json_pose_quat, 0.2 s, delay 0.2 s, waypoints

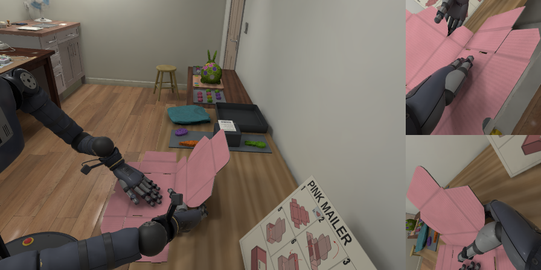R 694 -94 876, -9 98 -17, 91 2 -40, 95, tips 15 -8 124, 21 102 126, 4 102 125, -13 102 122, -28 101 104. L 505 8 755, 13 -6 -99, -88 46 -14, 30, tips 55 -104 75, 27 -143 97, 4 -154 101, -18 -144 99, -40 -123 85. Base. Camera 670 -665 1428, 8 86 -50, 100 -4 8
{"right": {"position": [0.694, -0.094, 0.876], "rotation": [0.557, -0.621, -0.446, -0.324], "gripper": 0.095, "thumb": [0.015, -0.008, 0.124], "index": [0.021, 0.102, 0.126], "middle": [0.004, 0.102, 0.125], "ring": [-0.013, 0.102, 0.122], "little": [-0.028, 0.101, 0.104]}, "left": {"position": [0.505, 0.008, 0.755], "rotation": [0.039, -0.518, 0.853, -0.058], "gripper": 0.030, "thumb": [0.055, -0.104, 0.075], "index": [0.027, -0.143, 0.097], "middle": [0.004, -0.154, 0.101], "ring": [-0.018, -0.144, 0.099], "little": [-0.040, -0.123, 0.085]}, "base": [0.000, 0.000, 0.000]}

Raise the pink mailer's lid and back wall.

{"right": {"position": [0.698, -0.094, 0.874], "rotation": [0.558, -0.621, -0.445, -0.323], "gripper": 0.094, "index": [0.021, 0.101, 0.126], "ring": [-0.013, 0.103, 0.122], "little": [-0.027, 0.101, 0.104]}, "left": {"position": [0.503, 0.011, 0.744], "rotation": [0.021, -0.519, 0.854, -0.034], "gripper": 0.016, "thumb": [0.056, -0.103, 0.075], "index": [0.027, -0.144, 0.097], "middle": [0.004, -0.137, 0.117], "ring": [-0.018, -0.145, 0.095]}, "base": [0.000, 0.000, -0.001]}
